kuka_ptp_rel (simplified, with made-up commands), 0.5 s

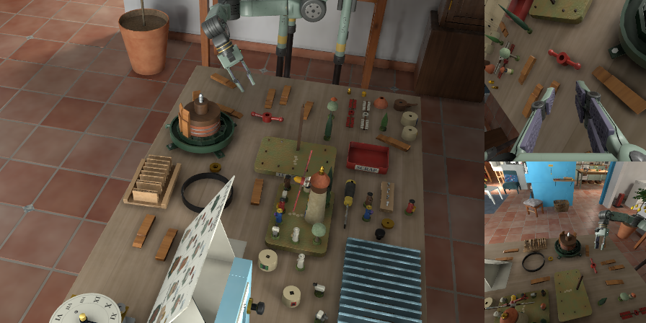R joints 82 85 -75 94 -62 86 -11, 704 -180 104, 18 57 -80, 47 -77 -44, 36. Torso joints 612. Base. Camera 2412 197 1251, -73 -16 -66, -24 97 2

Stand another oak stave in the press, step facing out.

PTP_REL {A1 -13.97, A2 16.73, A3 -12.23, A4 8.65, A5 4.22, A6 8.03, A7 38.34}
